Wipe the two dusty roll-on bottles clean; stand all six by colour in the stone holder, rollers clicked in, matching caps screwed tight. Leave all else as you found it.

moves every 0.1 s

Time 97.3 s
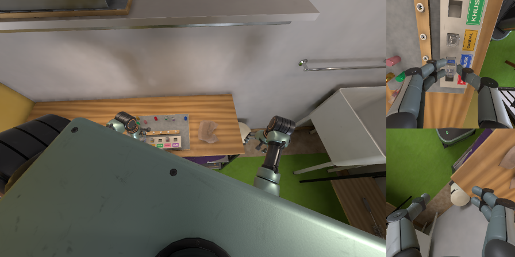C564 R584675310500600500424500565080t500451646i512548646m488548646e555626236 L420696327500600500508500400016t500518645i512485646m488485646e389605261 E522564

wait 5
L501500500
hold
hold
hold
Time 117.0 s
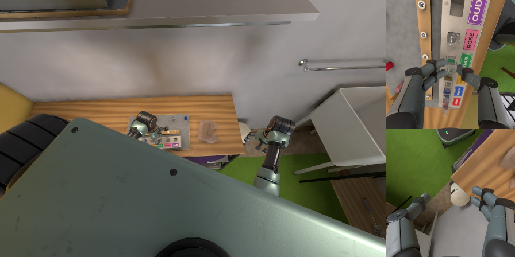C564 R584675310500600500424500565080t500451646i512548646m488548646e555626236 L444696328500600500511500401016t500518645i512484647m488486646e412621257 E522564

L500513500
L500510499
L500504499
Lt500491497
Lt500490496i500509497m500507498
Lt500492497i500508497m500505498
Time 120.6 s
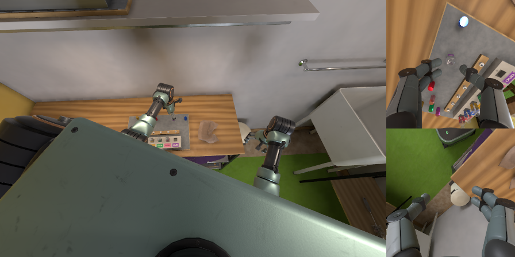C564 R584675310500600500424500565080t500451646i512548646m488548646e555626236 L463692368500600500541500409034t500526645i512475647m488475647e440622293 E522564

hold
hold
hold
hold
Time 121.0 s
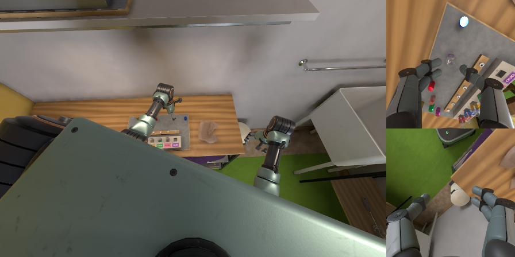C564 R584675310500600500424500565080t500451646i512548646m488548646e555626236 L463692368500600500541500409034t500526645i512475647m488475647e440622292 E522564

L500511500500503500500
L500521500500505500500
L501523500
L501520499
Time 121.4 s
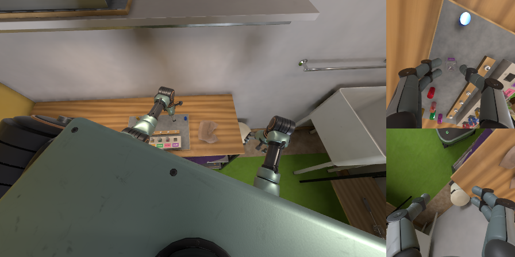C564 R584675310500600500424500565080t500451646i512548646m488548646e555626236 L463699368500600500537500407034t500526645i512475647m488475647e441622294 E522564

L500512499
hold
hold
L500501499
L500501499t500496500i500504500m500504500
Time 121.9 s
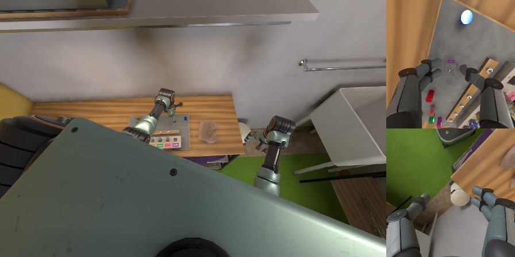C564 R584675310500600500424500565080t500451646i512548646m488548646e555626236 L463701368500600500537500407034t500526645i512475647m488475647e442621294 E522564

Li500505500m500505500
Lt500496500i500505500m500505500
Lt500496500i500505500m500505500
Lt500496500i500505500m500505500
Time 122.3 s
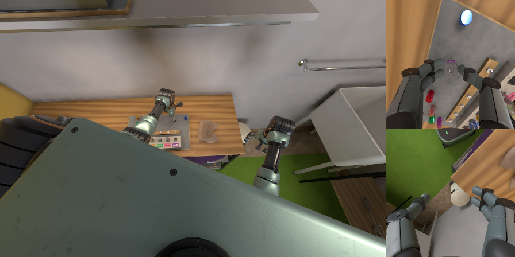C564 R584675310500600500424500565080t500451646i512548646m488548646e555626236 L463701368500600500537500407024t500522645i512480647m488480647e442621294 E522564

Lt500496500i500505500m500505500
Lt500496500i500505500m500505500
Lt500501500i500506500m500501500
Lt500496499i500503499m500504499
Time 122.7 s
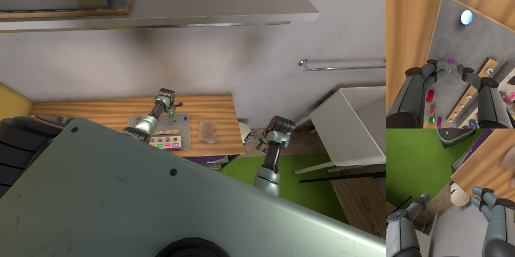C564 R584675310500600500424500565080t500451646i512548646m488548646e555626236 L463701368500600500537500407019t500520646i512485647m488484647e442621294 E522564

Lt500491496i500506497m500507497
Lt500487496i500507497m500508497
Lt500491497i500505498m500506498
Lt500490497i500507498m500507498
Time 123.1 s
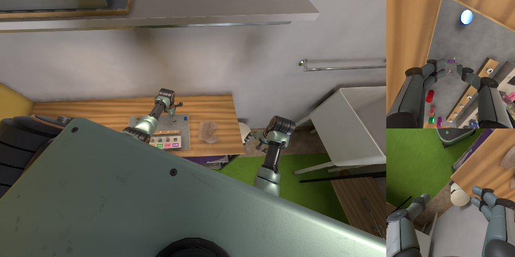C564 R584675310500600500424500565080t500451646i512548646m488548646e555626236 L463701368500600500537500407016t500518645i512485647m488485647e442621294 E522564

hold
Lm500508497
L500498499i500508497
L500488499m500509497
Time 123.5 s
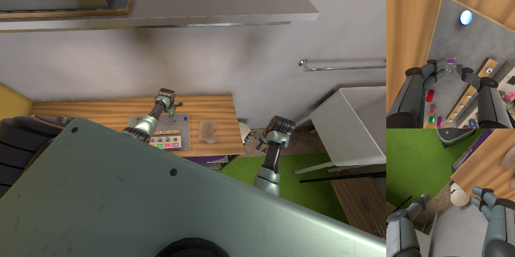C564 R584675310500600500424500565080t500451646i512548646m488548646e555626236 L463700368500600500537500407016t500518645i512485647m488485647e442621294 E522564

L500477497500501500500t500490496
L502474486500503500500t500489496
L504478471500506500500i500508497
L506487459500509500500t500488495i500510496m500510496
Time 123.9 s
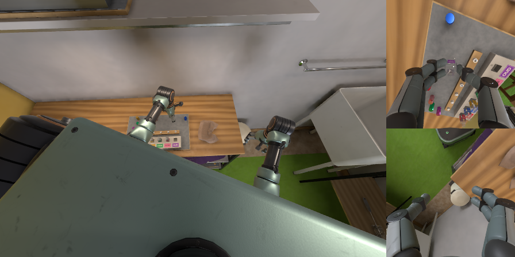C564 R584675310500600500424500565080t500451646i512548646m488548646e555626236 L464690360500600501531501405016t500518645i512485647m488485647e439624287 E522564

L508495451500511500500
L508500448499512500500
L508501448499512500500
L507503453500511500500
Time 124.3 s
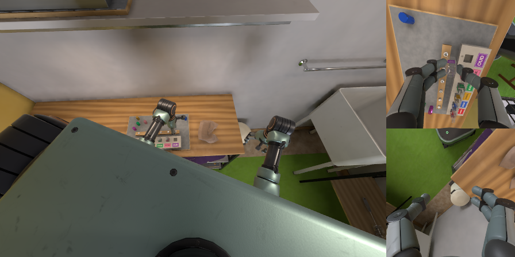C564 R584675310500600500424500565080t500451646i512548646m488548646e555626236 L467689341500600500516500401016t500518645i512485646m488485647e438628268 E522564

L506505458500509500500
L504510473500506500500
L502514489
L500514498499500500500
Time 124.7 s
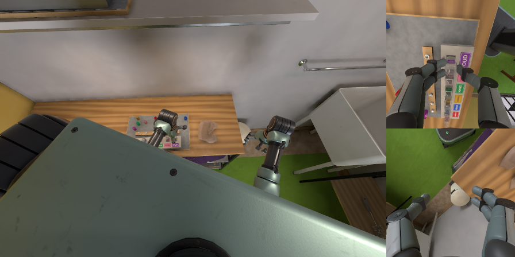C564 R584675310500600500424500565080t500451646i512548646m488548646e555626237 L469694330500600500506500400016t500518645i512485646m488485647e440628256 E522564

L500510501
L500506500
hold
hold
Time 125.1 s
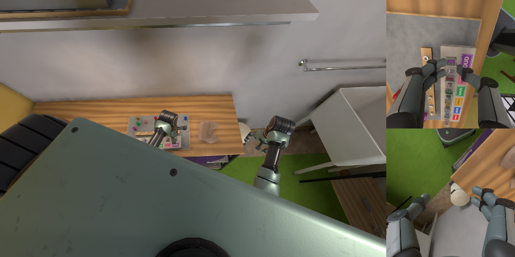C564 R584675310500600500424500565080t500451646i512548646m488548646e555626236 L469696330500600500507500400016t500518645i512485646m488485647e440628257 E522564

hold
L499508499
L499513499
L500510499
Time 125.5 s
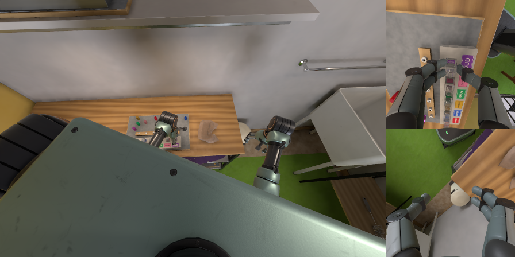C564 R584675310500600500424500565080t500451646i512548646m488548646e555626236 L469698329500600500507500400016t500518645i512485646m488485647e440628257 E522564

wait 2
Lt500490497i500507498m500507498
Lt500497499i500502499m500502499
Lt500501500i500499500m500499500
Lt500502500i500498500m500498500
Lt500503500i500497500m500497500
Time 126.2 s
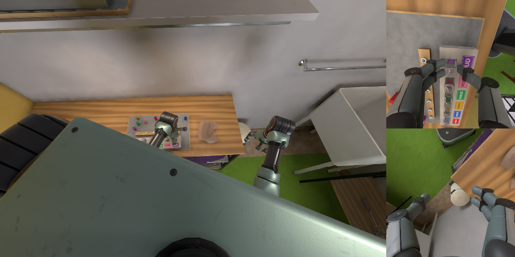C564 R584675310500600500424500565080t500451646i512548646m488548646e555626236 L469699330500600500507500400019t500520645i512484647m488484647e440628257 E522564

Lt500504500i500496500m500496500
Lt500507500i500491500m500492500
Lt500504500i500493500
hold
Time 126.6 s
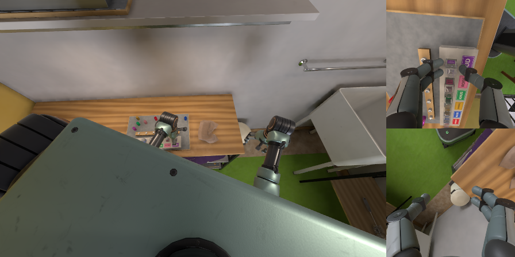C564 R584675310500600500424500565080t500451646i512548646m488548646e555626236 L469699329500600500507500400032t500526645i512477647m488477647e440628257 E522564

hold
hold
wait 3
L499498500
L499488500
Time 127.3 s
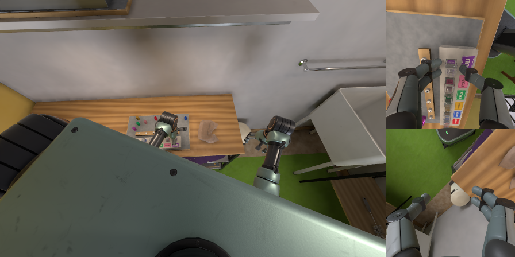C564 R584675310500600500424500565080t500451646i512548646m488548646e555626236 L469699330500600500507500400034t500526645i512475647m488475647e440628257 E522564

L500477499
L500474499
L500477499
L500486499
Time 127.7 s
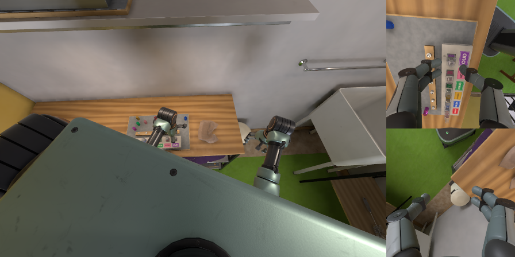C564 R584675310500600500424500565080t500451646i512548646m488548646e555626236 L469689330500600500507500400034t500526645i512475647m488475647e439628256 E522564

hold
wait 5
L500501500
hold
hold
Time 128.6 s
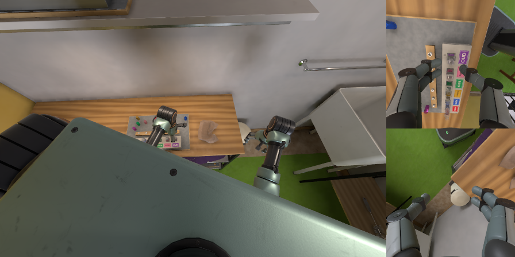C564 R584675310500600500424500565080t500451646i512548646m488548646e555626236 L469687330500600500507500400034t500526645i512475647m488475647e439628256 E522564

hold
Lt500503501i500497501m500498501
Lt500515504i500486503m500486503
Lt500531505i500468504m500468504
Lt500542500i500459500m500459500
Li500463497m500463497
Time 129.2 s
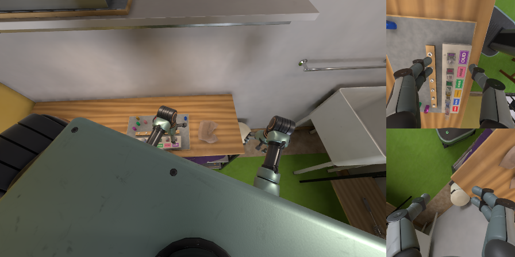C564 R584675310500600500424500565080t500451646i512548646m488548646e555626236 L469687330500600500507500400087t500553650i512448651m488448651e439628256 E522564

Lt500522495
hold
hold
Lm500499499
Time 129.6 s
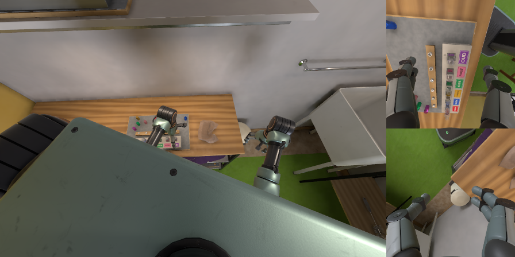C564 R584675310500600500424500565080t500451646i512548646m488548646e555626236 L469687330500600500507500400126t500574646i512426647m488426647e439628256 E522564

L500501500500497500500t500496500i500504499m500504499
L500502506500481500500t500488500i500512500m500512500
L500503512500464500500t500488500
L499504516500454500500t500490499i500511499m500511499
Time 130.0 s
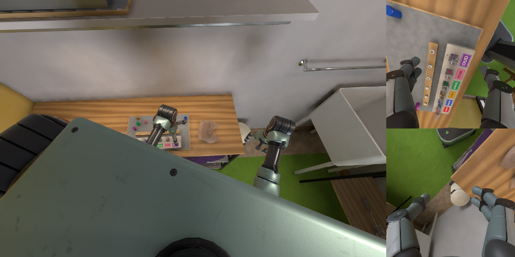C564 R584675310500600500424500565080t500451646i512548646m488548646e555626236 L469688332500600500533500406112t500565646i512436647m488436647e439628259 E522564

L499504517501452500500t500493499i500510499m500510499
L499504516501452500500t500495500i500511500m500511500
L500504515500453500500t500495500i500512500m500512500
L500504516500452500500t500494500i500512498m500512498
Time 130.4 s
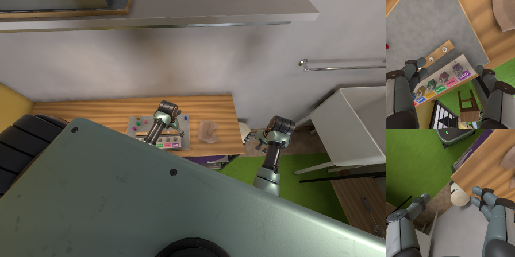C564 R584675310500600500424500565080t500451646i512548646m488548646e555626236 L469689339500600500586500449092t500557646i512448647m488448647e440628266 E522564

L499507516500454500500t500493500i500512495m500512495
L499518512500463500500t500492500i500512489m500513489
L500529508501473500500t500491500i500513486m500513486
L500530503501486500500t500491496i500511489m500511489
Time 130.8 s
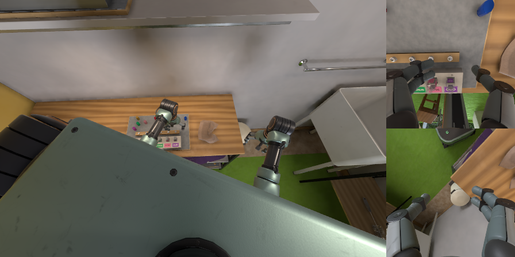C564 R584675310500600500424500565080t500451646i512548646m488548646e555626236 L469697345500600500600500502066t500549646i512465637m488465637e441628271 E522564

L500523500t500491493i500510494m500510494
L500513499t500491489i500510498m500509498
Lt500488487i500512499m500512499
Lt500489490i500506499m500506499
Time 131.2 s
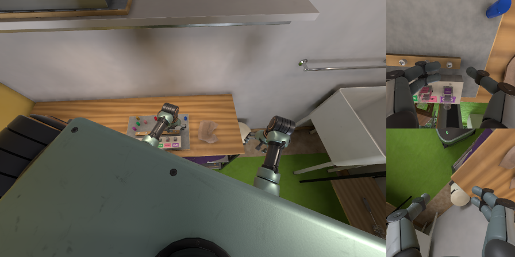C564 R584675310500600500424500565080t500451646i512548646m488548646e555626236 L469703345500600500600500506042t500536635i512477631m488477631e442627273 E522564

Lt500491495i500505500m500505500
Lt500494498i500503500m500503500
Lt500495500
Lt500492500
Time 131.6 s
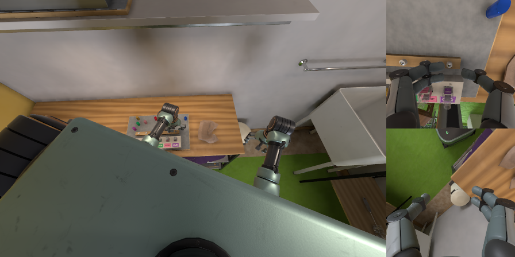C564 R584675310500600500424500565080t500451646i512548646m488548646e555626236 L469703345500600500600500505027t500526629i512482631m488482631e442627273 E522564

hold
Lt500495500
Lt500500499i500501500m500501500
L500502499t500498500
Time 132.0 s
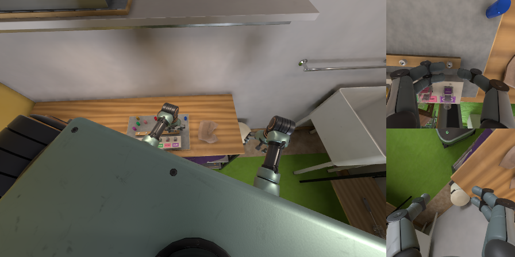C564 R584675310500600500424500565080t500451646i512548646m488548646e555626236 L469703345500600500600500505020t500520630i512483631m488483631e442627272 E522564

L500507499t500499499i500502499m500502499
L500513499t500495498i500504498m500504498
L500515499t500499500i500499500m500499500
L500513500
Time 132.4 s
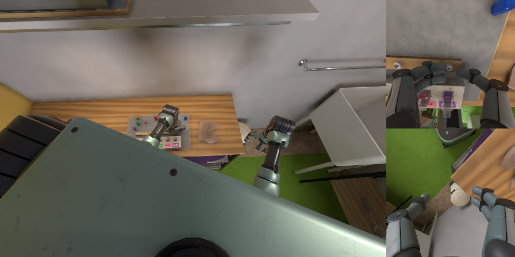C564 R584675310500600500424500565080t500451646i512548646m488548646e555626236 L469707345500600500600500505015t500517628i512485629m488485629e443627273 E522564

L499510500
L499508499m500499501
hold
L500502499
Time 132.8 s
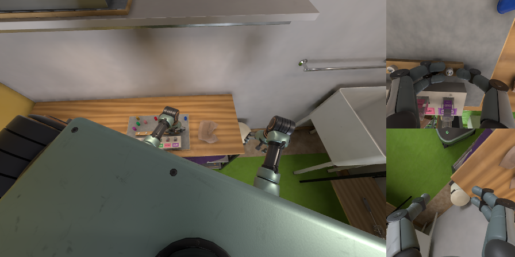C564 R584675310500600500424500565080t500451646i512548646m488548646e555626236 L469710345500600500600500505018t500518629i512483630m488483630e443627274 E522564

hold
hold
Lt500495500i500505500m500505500
hold
Lt500495500m500505500
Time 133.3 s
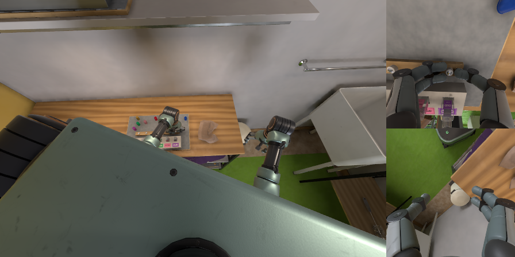C564 R584675310500600500424500565080t500451646i512548646m488548646e555626236 L469710345500600500600500505011t500514629i512487630m488486631e443627274 E522564

Lt500496500i500505500m500505500
Li500505500m500505500
Lt500497500m500505500
Lt500499500i500505500m500505500
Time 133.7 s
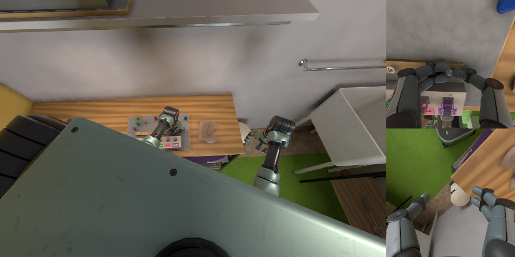C564 R584675310500600500424500565080t500451646i512548646m488548646e555626236 L469710345500600500600500505004t500512630i512491631m488490631e443627274 E522564

Lt500501500i500505500m500500499
Lt500499499i500501499m500501499
Lt500497498i500501498m500502498
Lt500497498i500499499m500502499
